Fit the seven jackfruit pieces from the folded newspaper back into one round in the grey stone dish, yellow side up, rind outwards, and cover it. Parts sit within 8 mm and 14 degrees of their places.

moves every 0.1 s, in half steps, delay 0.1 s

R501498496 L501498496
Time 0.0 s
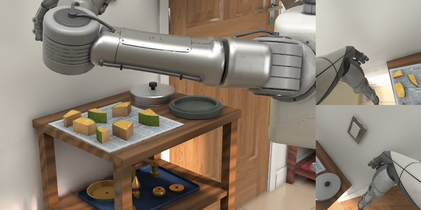C519 R506554689500600500409500541104t509490633i525612635m507613635r489613631e601546698 L439568586500600500591500458104t509510633i525388635m506387635r489387631e460550492

Li499500500m500502500
Li497500500m499521498r499511501
L502498498i494500500m498547484r499545493
Li493500500m500558458r500563468
Lm501541454r501553444
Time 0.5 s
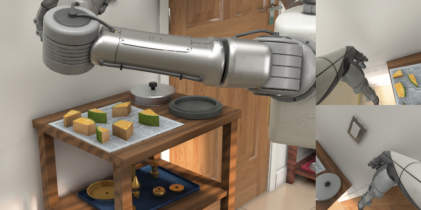C519 R506554688500600500409500542104t509490633i525612635m507613635r489613631e601546698 L439568586500600500591500458088t509510633i520388635m505424626r487418629e460550492

Lm502517467r502524450
Lm501504487r501505473
Lm500501493r500500492
Lt500498501i499501500m500500495r500500497
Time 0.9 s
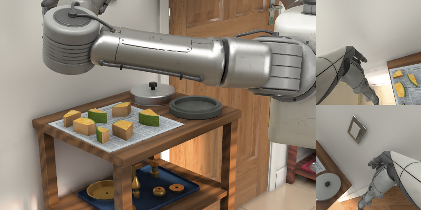C519 R506554688500600500409500542104t509490633i525612635m507613635r489613631e601546698 L439568586500600500591500458073t509510633i517389635m507453584r489457573e460550492

L504504501t501494501i499504501
L508510503t501491501i499507501
R502498498 L516528516500498500500t502490500i500507499
L530548533t501493500i500505499
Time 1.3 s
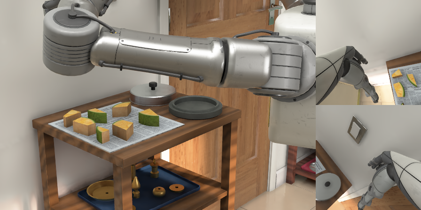C519 R506554688500600500409500541104t509490633i525612635m507613635r489613631e601546698 L440571588500600500591500459060t510501635i516399637m507453580r489457571e459552493

L542568547500496500500i500503498
L550576556502494500500t500498498i500504499
L554580562502494500500t501494500i500508500
L554578562500496500500t501491500i500505500
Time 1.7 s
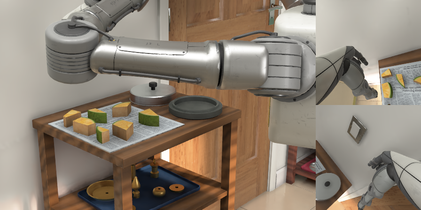C519 R506554689500600500409500542104t509490633i525612635m507613635r489613631e601547698 L449584598500600500592500462052t511497634i516404635m507453580r489457571e459558501

L554580560500496500500t501495500i500505500
L554578560500496500500t501496500e510540572
L554578560502494500500t500498500i500503500e516542573
L554578562502494500500t500490500i501511500m500500498r500500498e520542574
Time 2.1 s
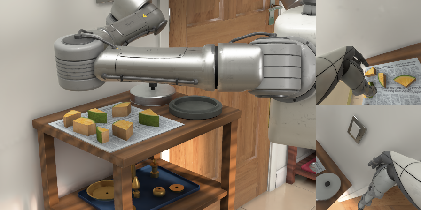C519 R506554689500600500409500542104t509490633i525612635m507613635r489613631e601547698 L459601612500600499594500465042t512490634i516410635m507453580r489457571e460567516

L552576558502496500500t500499500i500501500m500501500r500500501
L545572551500496500500t500495500i500504500m500501500r501500500
L533554537t500503500i500494500m500500501r500500501
L521534519i500496500
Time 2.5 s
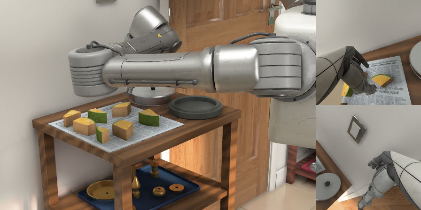C519 R506554689500600500409500542104t509490633i525612635m507613635r489613631e601546698 L470618625500600499595500468034t513485634i516415635m507453580r490457571e465577532

L509514505502500500500
hold
Lt500501500
hold
hold
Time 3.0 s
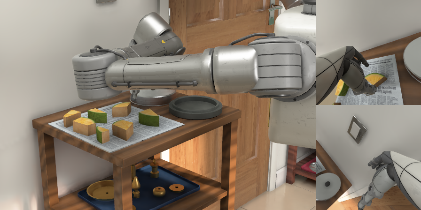C519 R506554689500600500409500542104t509490633i525612635m507613635r489613631e601546698 L471620626500600500595500468040t512488634i516411635m507453580r489457571e466579533

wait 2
L503496496
hold
L501496496
hold
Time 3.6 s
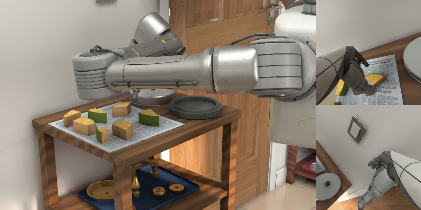C519 R506554689500600500409500542104t509490633i525612635m507613635r489613631e601546698 L471620626500600500595500468040t512488634i516411635m507453580r489457571e466579533

hold
L502504498i500502500
L502512498t501496500i500506500
L503528496t501493500i500509500
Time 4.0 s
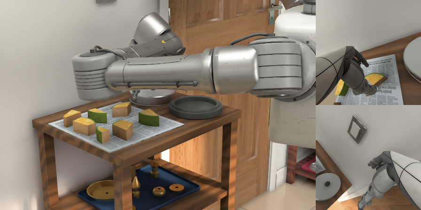C519 R506554689500600500409500542104t509490633i525612635m507613635r489613631e601546698 L471621626500600500595500468039t512488634i516412635m507453580r489457571e466579533

L501536496t502491500i500510500
L500532498t501492500i500511500
L500520498t501493500i500511500
Lt501492500
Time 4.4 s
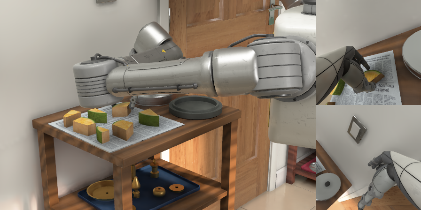C519 R506554689500600500409500542104t509490633i525612635m507613635r489613631e601546698 L471628626500600500595500468022t514477634i516426636m507453580r489457571e466583533

Lt502491500i500505500
Lt500499500i501504499
Lt500498499i501508498m500500497r500500497
Lt500498499
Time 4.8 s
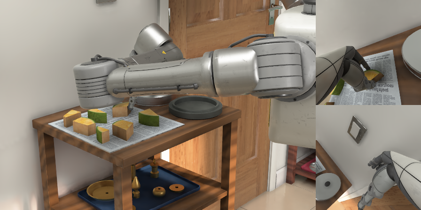C519 R506554689500600500409500542104t509490633i525612635m507613635r489613631e601546698 L471628625500600500595500468020t514477634i517428636m507453579r489457571e466583532

L502496498t500492498i500510498m500500496r500500497
L502480498t501490499m500500497r500500497
L502464498t501490499m500500497r500500497e497476504
L508450499502506502500t500491499m500500497r500500497
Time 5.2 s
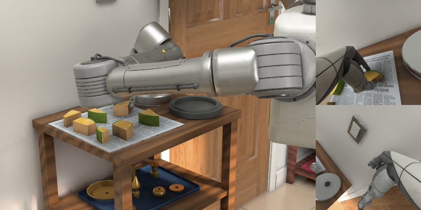C519 R506554689500600500409500542104t509490633i525612635m507613635r489613631e601546698 L471626626500600500595500468019t514476634i516430636m507453575r489456567e466583533

L522448501500518500500t500492498m500500497r500499497
L552466506500540500500t500492498m500500497
L575486511500560500500
L591496515500574500500t500492499m500499497r500499498e497496493
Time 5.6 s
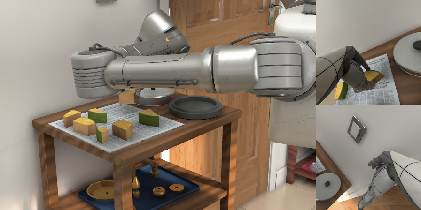C519 R506554689500600500409500542104t509490633i525612635m507613635r489613631e601546698 L481618627499600500583500445019t514476634i516429636m507453571r489456563e465577532

L599498516500582500500e497494493
L603498517500584498500t500492499r500499499e500498500
L603498517500584498500t500491498e501500504
L603498517500582498500t500491498e504494513
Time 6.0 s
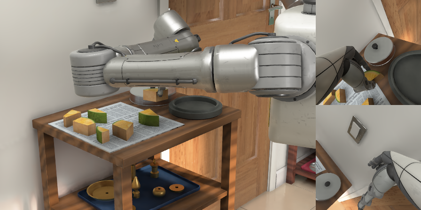C519 R506554689500600500409500542104t509490633i525612635m507613635r489613631e601546698 L499618631499600499545500411019t514476634i516430636m507452569r489454562e465576531

L603500517500584498500t500492498
L601498517500584498500t500492499
L600498519502582498500t500492499
L598498518503580496500t500492499
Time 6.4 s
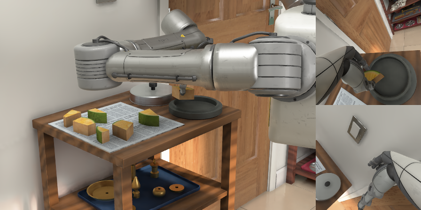C519 R506554689500600500409500542104t509490633i525612635m507613635r489613631e601546698 L523618636498600500479499402019t514476634i516430636m507452569r489454562e467573538

L591502515501574496500t500491498
L565504510500552498500t500491498
L538506505500530498500t500492498
L516504500500514498500t500492499
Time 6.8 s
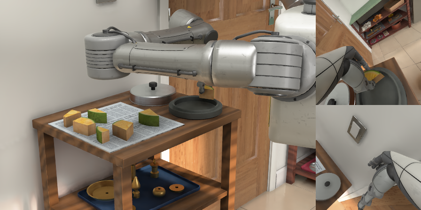C519 R506554689500600500409500542104t509490633i525612635m507613635r489613631e601546698 L537619638499600500443500418019t514476634i516430636m507452569r489454562e471571546

Lt500492499
Lt499492499
Lt499491498
L502500498t499491498
L502508500502500498500t499491498
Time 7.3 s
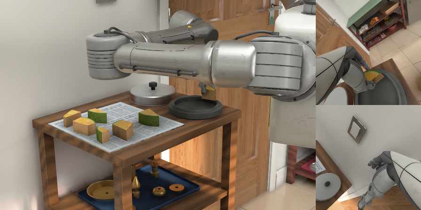C519 R506554689500600500409500542104t509490633i525612635m507613635r489613631e601546698 L537620638500600500441500419019t514476634i516430636m507452569r489454562e471571546

L502516500502502498500t499492499
L502520498t499492499
L504518499t499492499
L504514499t499491498
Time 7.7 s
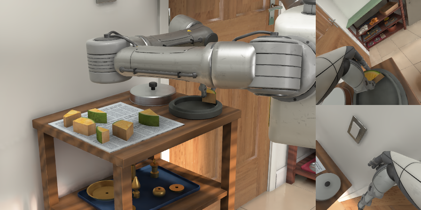C519 R506554689500600500409500542104t509490633i525612635m507613635r489613631e601546698 L537623639501600501441501420019t514476634i516430636m507452569r489454562e472574546

L502510498t499491498
Lt499492498
Lt499492499
L502498498t499492499
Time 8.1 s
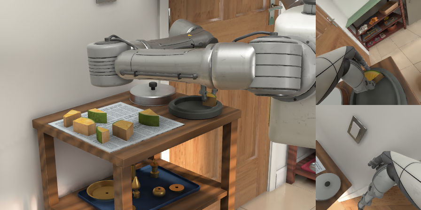C519 R506554689500600500409500542104t509490633i525612635m507613635r489613631e601546698 L538625639501600501441501420019t514476634i516430636m507452569r489454562e472575546

Lt499492499
Lt499491498
Lt499491498i501508498
L500500498t500496499i501504499
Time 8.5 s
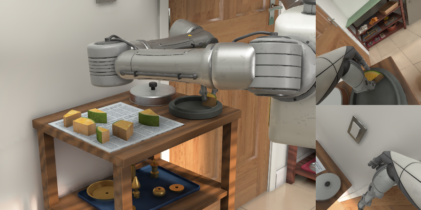C519 R506554689500600500409500542104t509490633i525612635m507613635r489613631e601546698 L538625639501600501441501420020t514477634i516430636m507452569r489454562e472576546

Lt500501500i500501500
L503500496i500499500
L503500496t500501500
Li500499500
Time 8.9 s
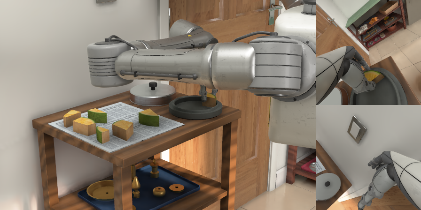C519 R506554689500600500409500542104t509490633i525612635m507613635r489613631e601546698 L538626639501600501441501420022t514478634i516429636m507452569r489454562e472576546

L500496498t500501500i500499500
L500486498t499504500i500495500m500500501
L498474498t499507500i500489500m500502504r500501504
L487464492i500489500m500501504r500502507
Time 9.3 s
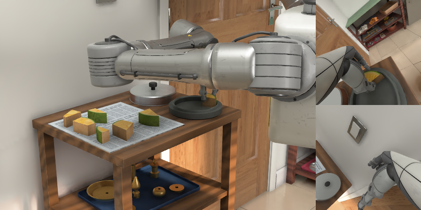C519 R506554689500600500409500542104t509490633i525612635m507613635r489613631e601546698 L538625639501600501441501420024t514480634i516426636m507452569r489454562e472575546

L468456485t500503500m500500507r500502507
L441464477500502500500t500499500m500500507r500501505
L416482469
L400494465t500498500m500500503r500500502
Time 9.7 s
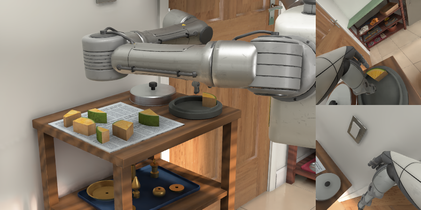C519 R506554689500600500409500541104t509490633i525612635m507613635r489613631e601546698 L529617636501600501440501420034t513484634i516416636m507453578r489457570e467570538

L396498463498502500500
L398498463498504500500t500499500
L396500463e482498445
L396498465500502502500e485494451
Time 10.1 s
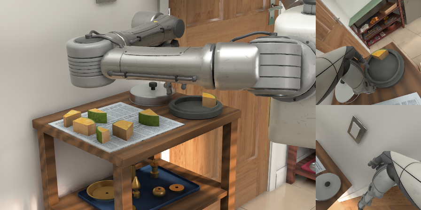C519 R506554689500600500409500542104t509490633i525612635m507613635r489613631e601546698 L507617628501600501439501421033t513483634i516416636m507453580r489457571e462570525

L396498465500502502500
L396498463
L396496463500502500500
L398500463498504502500
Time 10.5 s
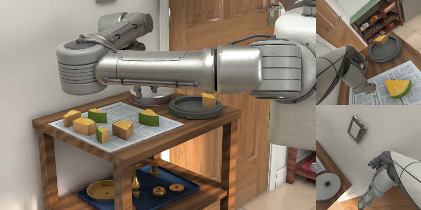C519 R506554689500600500409500541104t509490633i525612635m507613635r489613631e601547698 L487617622501600501438501422032t513483634i516416636m507453580r489457571e460570517

L398498465
L400502465e498502486
L404508466500502502500e499504492
L425514473e500506498
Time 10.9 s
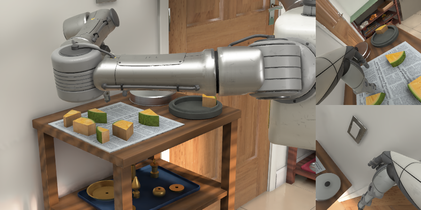C519 R506554689500600500409500542104t509490633i525612635m507613635r489613631e601546698 L463618614501600500436501423032t513483634i516416636m507453580r489457571e459571510

L454518481
L479512491
L493504495
hold
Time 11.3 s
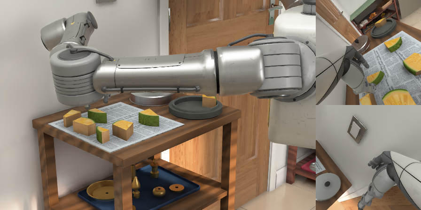C519 R506554689500600500409500542104t509490633i525612635m507613635r489613631e601547698 L454621611500600500435500424032t513483634i516416636m507453580r489457571e459572510

L502498498500500500500
L502498498
L502502498t500497500i500505500
L502506498t501494500i500508500
L502516500t501491500i500511500
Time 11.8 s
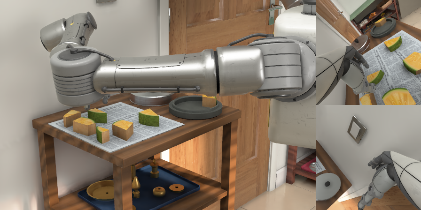C519 R506554689500600500409500542104t509490633i525612635m507613635r489613631e601546698 L454621611500600500435500424031t513482634i516416636m507453580r489457571e459573510

L502530500t502490500i500511500
L502532498500502500500t502490500i501511499
L500524498t501490500
L500512498t502490500i501506500
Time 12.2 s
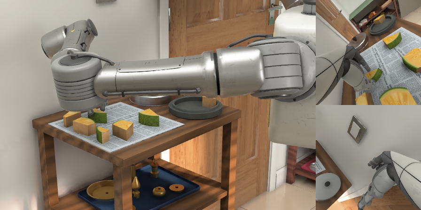C519 R506554689500600500409500542104t509490633i525612635m507613635r489613631e601546698 L454627611500600500435500424014t515471634i517430636m507453580r489457571e459576510

Lt500499499i500504499
Lt500496498i501508498m500500497r500500497
Lt500496498
Lt501492498i501509498m500500496r500500497
